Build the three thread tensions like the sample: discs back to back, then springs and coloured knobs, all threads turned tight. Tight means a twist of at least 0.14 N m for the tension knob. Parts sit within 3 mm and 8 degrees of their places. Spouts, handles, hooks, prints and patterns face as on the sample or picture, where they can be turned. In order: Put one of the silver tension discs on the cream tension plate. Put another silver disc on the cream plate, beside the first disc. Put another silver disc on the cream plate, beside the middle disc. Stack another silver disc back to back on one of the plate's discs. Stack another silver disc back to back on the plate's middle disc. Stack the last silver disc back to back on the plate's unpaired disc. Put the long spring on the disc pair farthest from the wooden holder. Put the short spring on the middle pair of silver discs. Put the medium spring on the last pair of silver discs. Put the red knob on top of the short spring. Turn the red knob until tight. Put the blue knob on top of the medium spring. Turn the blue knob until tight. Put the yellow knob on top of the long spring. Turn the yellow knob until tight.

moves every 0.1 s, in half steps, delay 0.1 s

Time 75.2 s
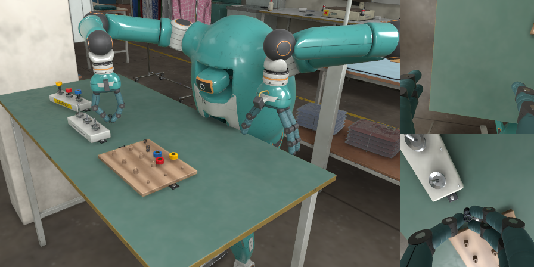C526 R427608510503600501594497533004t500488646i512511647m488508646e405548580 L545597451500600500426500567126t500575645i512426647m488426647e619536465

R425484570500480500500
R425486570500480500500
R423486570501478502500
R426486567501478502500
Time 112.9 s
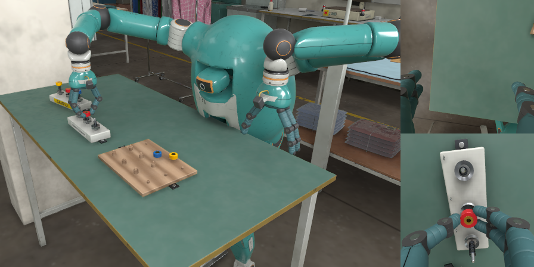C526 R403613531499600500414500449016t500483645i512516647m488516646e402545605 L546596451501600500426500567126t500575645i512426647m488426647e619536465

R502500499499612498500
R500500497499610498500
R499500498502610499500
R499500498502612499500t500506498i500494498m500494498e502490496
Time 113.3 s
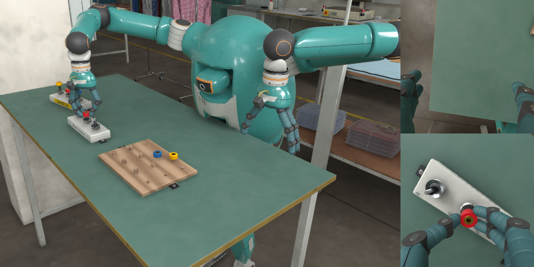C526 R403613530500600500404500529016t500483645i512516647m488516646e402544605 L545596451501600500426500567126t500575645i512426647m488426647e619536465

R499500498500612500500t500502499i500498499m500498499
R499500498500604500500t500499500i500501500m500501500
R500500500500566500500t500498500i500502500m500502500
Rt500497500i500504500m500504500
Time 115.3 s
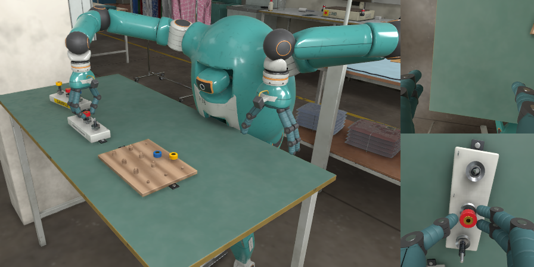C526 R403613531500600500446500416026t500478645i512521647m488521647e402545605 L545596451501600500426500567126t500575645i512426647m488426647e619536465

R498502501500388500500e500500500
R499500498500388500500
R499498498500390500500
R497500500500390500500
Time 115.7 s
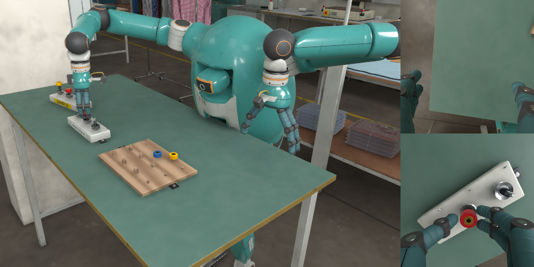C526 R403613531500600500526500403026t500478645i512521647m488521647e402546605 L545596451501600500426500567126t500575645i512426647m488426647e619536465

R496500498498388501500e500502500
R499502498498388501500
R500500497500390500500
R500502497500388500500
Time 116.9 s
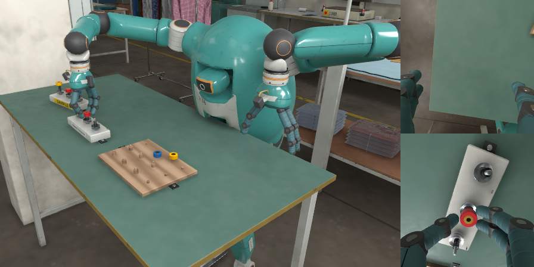C526 R403613530500600500537500593022t500480645i512520647m488519647e402549604 L546596451501600500426500567126t500575645i512426647m488426647e619536465

R500500500500566500500m500495500
R498500501500604500500t500504500i500498500m500498500
R497500500500610500500t500503499i500497499m500497499e501492502
R498502501500610500500t500508496i500494497m500494497
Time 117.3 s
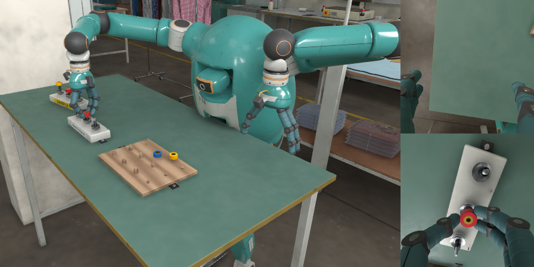C526 R403613530500600500559500581018t500482646i512517647m488517647e402549605 L545596451501600500426500567126t500575645i512426647m488426647e619536465

R498500501500612500500t500512495i500490496m500490496
R498500501502612499500
R500500503502610499500t500510497i500492498m500492498e501492502
R501500502500612500500t500508497i500494498m500494498
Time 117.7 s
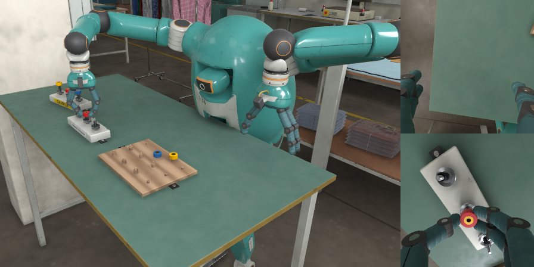C526 R402613530500600500599500511016t500483645i512516646m488516646e402548605 L545596451501600500426500567126t500575645i512426647m488426647e619536465

R501500502500612500500
R501500502500610500500
R501500502502612499500e501492502
R501500502502612499500
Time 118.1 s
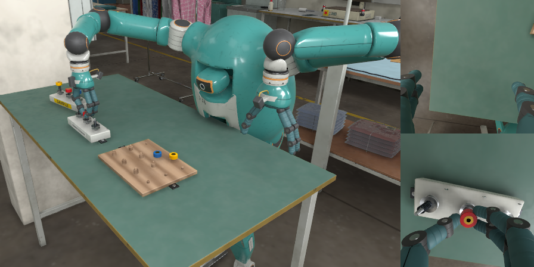C526 R402613530500600500575500434016t500483645i512516646m488516646e402547605 L545596451501600500426500567126t500575645i512426647m488426647e619536465

R503500500500612500500
R503500500500612500500
R503500500500610500500t500509497i500493498e500496497
R503500500500612500500t500508497i500494498
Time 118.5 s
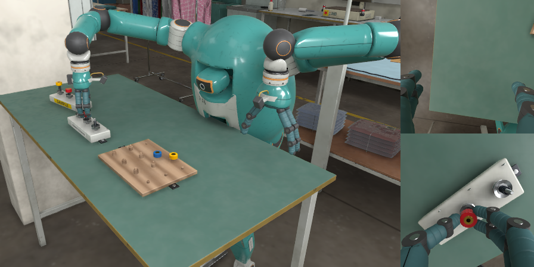C526 R403613531500600500501500400016t500483645i512516646m488516646e402546605 L545596451501600500426500567126t500575645i512426647m488426647e619536465

R503500500500612500500
R503500498500612500500t500510497i500493498m500493498e502490496
R503500498502612499500t500508497m500494498
R502500499499610498500t500510497m500493498
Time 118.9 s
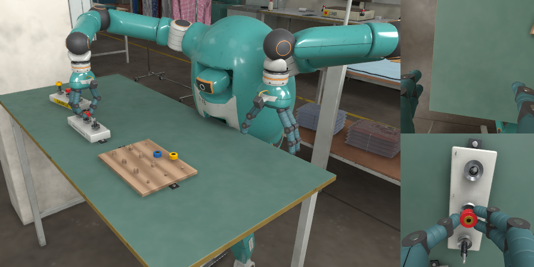C526 R403613531499600500420500440016t500483645i512516646m488516646e402544605 L545596451501600500426501567126t500575645i512426647m488426647e619535465

R500500497500612500500t500508497m500494498
R500500497500610500500t500509496i500492497m500493497e500496497
R500500497500610500500t500508497i500493498m500494498
R500500497500612500500
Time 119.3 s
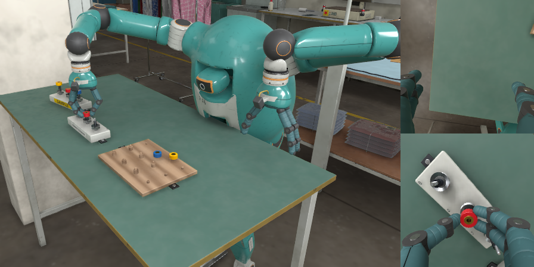C526 R403613530500600500400500509016t500483645i512516646m488516646e402544604 L545596451501600500426500567126t500575645i512426647m488426647e619536465

R499500498500610500500t500506497i500494498m500495498e502490496
R499500498500610500500t500502499i500498499m500498499
R499500498502604499500t500499500i500501500m500501500
R499500498502566499500t500498500i500502500m500502500
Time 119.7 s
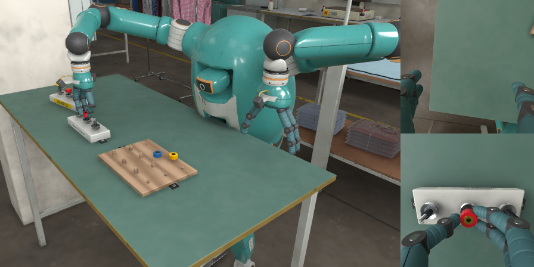C526 R403613530500600500440500580017t500483645i512517647m488516646e403543604 L546596451501600500426500567126t500575645i512426647m488426647e619536465

Rt500497500i500503500m500503500
Ri500503500m500503500
Ri500503500
R500500500500492500500t500499500
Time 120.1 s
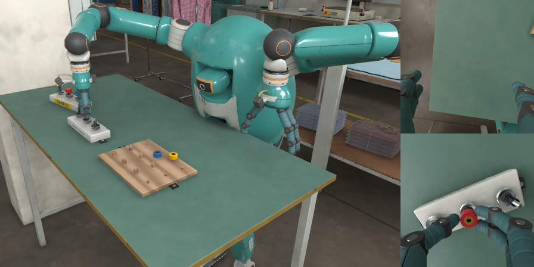C526 R403613530500600501465500594022t500480645i512519647m488519646e403543603 L545596451501600500426500567126t500575645i512426647m488426647e619536465

R500500500498454501500t500499500m500501500
R501500502498412501500t500499500e500502503
R502502503500394500500t500499500
R501500502500388500500
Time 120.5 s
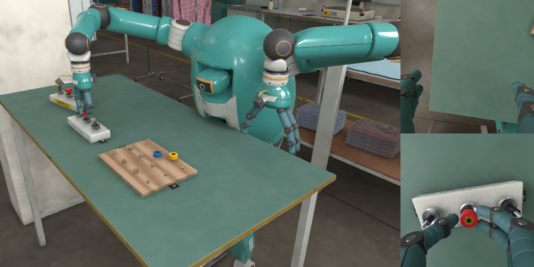C526 R403613530500600500436500577025t500479645i512521647m488521647e403543604 L545596451501600500426500567126t500575645i512426647m488426647e619536465

R501500502500390500500e500502503
R500500503500390500500
R498500501500388500500
R498502501500388500500e500502503
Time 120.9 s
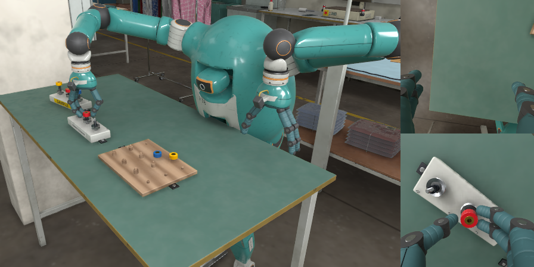C526 R404613530500600500400500505026t500478645i512521647m488521647e402544604 L545596451501600500426500567126t500575645i512426647m488426647e619536465

R498500501499388498500
R498498501500390500500
R498500501500390500500
R498500501500388500500e500502503
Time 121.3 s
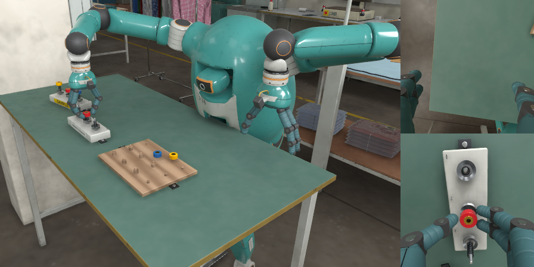C526 R403613531500600500430500429026t500478645i512521647m488521647e402545605 L546596451501600500426500567126t500575645i512426647m488426647e619536465

R498500501500388500500
R500500500500390500500
R499502498500390500500e500500500
R497500500498390501500
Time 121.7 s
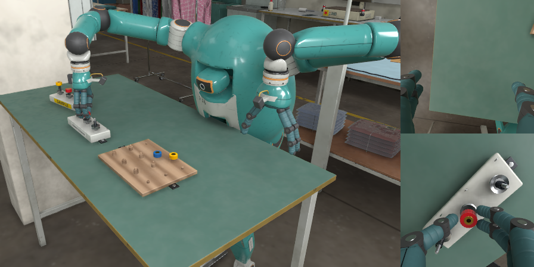C526 R403613531500600501506501400026t500478645i512521647m488521647e402546605 L546596451501600500426500567126t500575645i512426647m488426647e619536465

R497498500500388500500
R499502498500388500500
R500500497500390500500
R499500498500390500500e500498500
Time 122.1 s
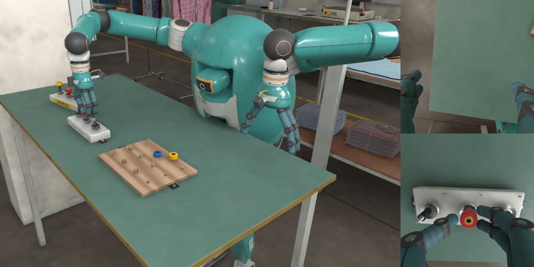C526 R403613531500600500578500437026t500478645i512521647m488521647e402547605 L546596451501600500426500567126t500575645i512426647m488426647e619536465

R499500498500388500500
R500500497498390501500
R500500497498388501500
R502502499500390500500
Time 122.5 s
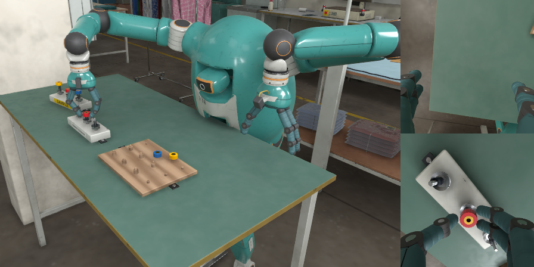C526 R402613530500600500599500515026t500478645i512521647m488521647e402548605 L546596451501600500426500567126t500575645i512426647m488426647e619536465

R502500499500388500500e500498497
R502500499500390500500t500503500i500497500m500497500
R502498499500388500500t500502499m500498499
R503500500500404500500t500502500i500497500m500497500
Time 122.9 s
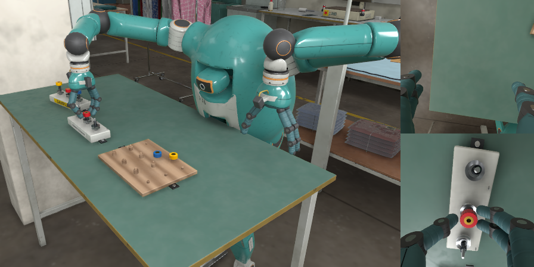C526 R403613530500600500556500583025t500479645i512521647m488521647e402548605 L545596451501600500426500567126t500575645i512426647m488426647e619536465

R500500500500480500500t500504500i500495500m500496500
R498500501500564500500t500503501i500495500e501494504
R498500501500604500500t500503501i500499500m500496501
R498500501500610500500t500501500i500499500m500499500
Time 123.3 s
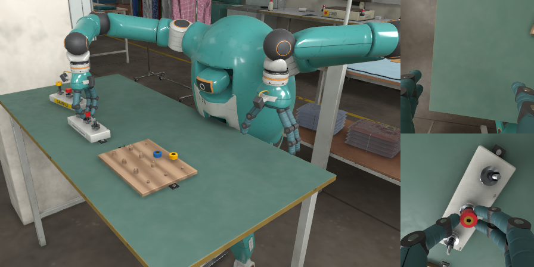C526 R403613530500600500541500591019t500482645i512517647m488517647e402549605 L545596451501600500426500567126t500575645i512426647m488426647e619536465

R498502501500610500500t500505498i500496498m500496498e500496500
R498502501500610500500t500510496i500491497m500492497
R498500501502612499500t500508496i500492497m500493497
R498500501502610499500t500508497e502492499
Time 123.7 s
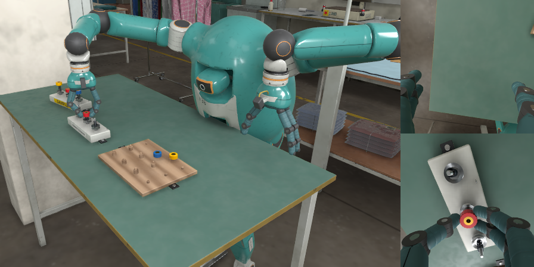C526 R403614530500600500595500531017t500483645i512516646m488516646e402548605 L546597451501600500426500567126t500575645i512426647m488426647e618536465

R501500502500612500500
R501500502500612500500t500508497
R501500502500610500500
R501500502500612500500e502490499
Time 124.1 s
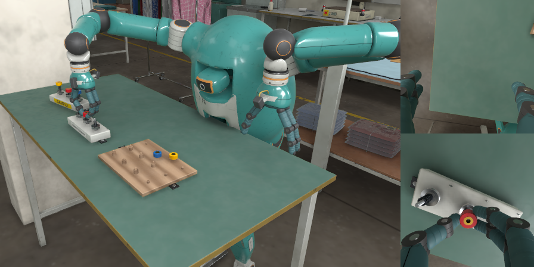C526 R403614530500600500587500450016t500483645i512516646m488516646e402547605 L545596451501600500426500567126t500575645i512426647m488426647e619536465

R501500502502612499500
R501498502502610499500
R501500502500610500500
R503500500500612500500
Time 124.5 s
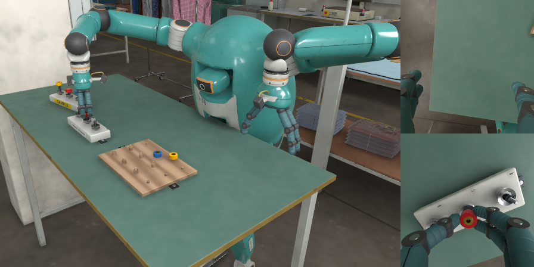C526 R403614531500600500521500402016t500483645i512516646m488516646e402546605 L546596451501600500426500567126t500575645i512426647m488426647e619536465

R503500500500612500500e502492499
R503500500502612499500
R503500500502612499500
R502500499500610500500
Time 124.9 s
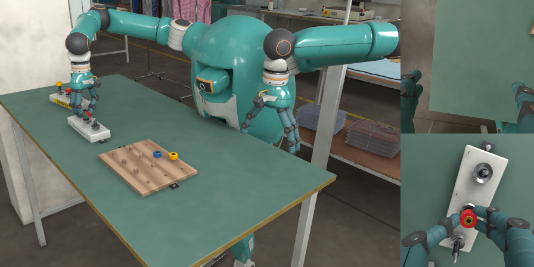C526 R403614531500600500442500419016t500483645i512516646m488516646e402545605 L545596451501600500426500567126t500575645i512426647m488426647e619535465

R502500499500610500500t500509497m500493498e502490499
R502500499500612500500
R502500499500610500500i500492498
R502500499500610500500t500509496m500492497
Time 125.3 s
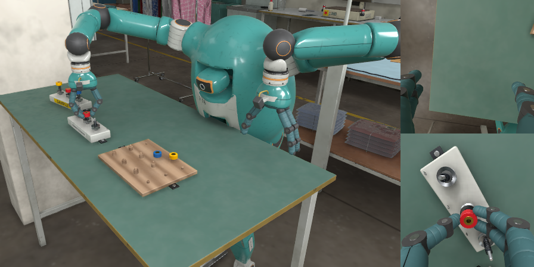C526 R403614530500600500401500488016t500483645i512516646m488516646e402544604 L545597451501600500426500567126t500575645i512426647m488426647e619536465

R500500497500610500500
R499500498502612499500t500507497i500494498m500494498e502490496
R499500498502612499500t500502499i500498499m500498499
R499500498500604500500t500499500i500501500m500501500
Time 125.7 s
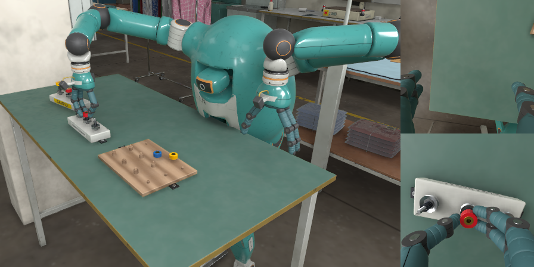C526 R403614530500600500424500565016t500483645i512516647m488516646e403543604 L545596451501600500426501567126t500575645i512426647m488426647e619536465

R500500500500566500500t500498500i500503500m500503500
Rt500497500i500504500m500503500
Rm500503500
Rt500498500
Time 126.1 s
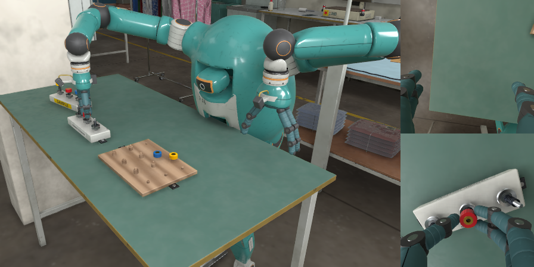C526 R403614530500600500465500594021t500481645i512519647m488518646e403543604 L545596451501600500426500567126t500575645i512426647m488426647e619536465

R500500500500492500500
R500500500500454500500m500501500
R500500500498412501500t500499500
R501500502498392501500e500500500
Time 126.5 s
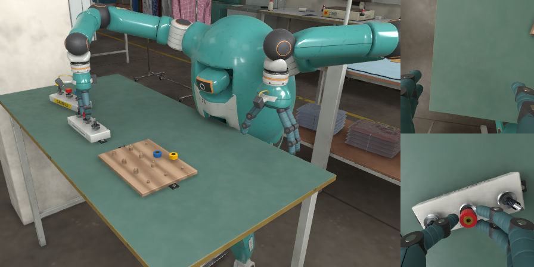C526 R403614530500600500452500588025t500479645i512521647m488520646e403543604 L545596451501600500426500567126t500575645i512426647m488426647e619536465

R501500502500392500500
R501498502500390500500
R501498502500388500500t500499501
R500500503500388500500e500502503
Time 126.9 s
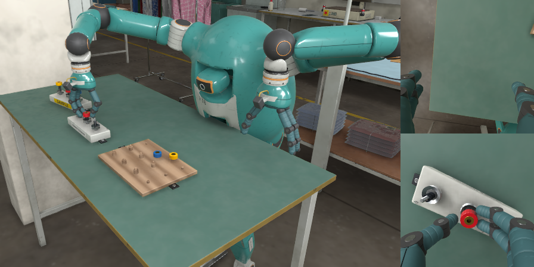C526 R404614530500600500403500525026t500478645i512521647m488521646e402544604 L546596451501600500426500567126t500575645i512426647m488426647e619536465

R498500501500390500500
R498500501500388500500
R498500501500388500500
R498500501499390498500e500502503
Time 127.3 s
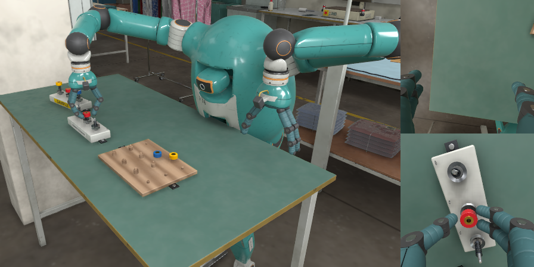C526 R403614531500600500417500445027t500477646i512521647m488521646e402545605 L546596451501600500426500567126t500575645i512426647m488426647e619536465

R498500501499390498500
R497500500498388501500
R497500500498390501500e500500500
R498500501500390500500
